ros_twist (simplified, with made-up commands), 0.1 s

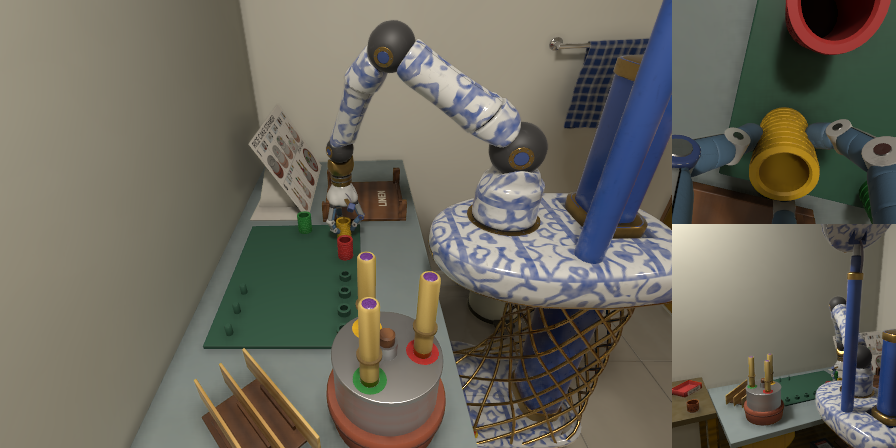R 445 -203 52, 0 0 -100, 98 -21 0, 35, tips 0 -26 146, 22 13 146, -22 13 146. Camera 396 782 692, 6 -84 -54, -100 -4 -5

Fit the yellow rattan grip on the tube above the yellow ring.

twist: {linear: {x: -0.004, y: -0.001, z: 0.061}, angular: {x: 0.00, y: 0.00, z: 0.00}}
gripper: {position: 0.020}
thumb: {thumb_x: 0.000, thumb_y: 0.000, thumb_z: 0.000}
index: {index_x: 0.000, index_y: 0.000, index_z: 0.000}
middle: {middle_x: 0.000, middle_y: 0.000, middle_z: 0.000}
